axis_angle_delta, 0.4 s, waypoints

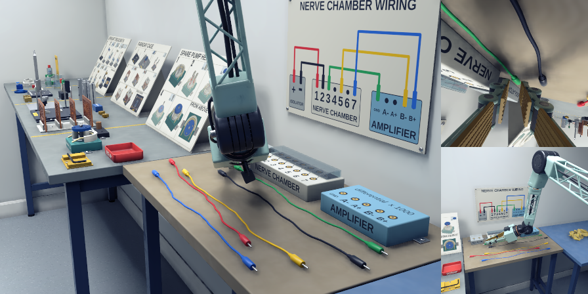R 898 399 34, 38 80 -45, -92 36 -14, 22. Camera 365 -687 405, 40 88 -27, 91 -41 -1

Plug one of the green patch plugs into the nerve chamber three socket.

position: 0.1 0.5 -0.6; rotation: -0.42 0.56 0.71 6.7
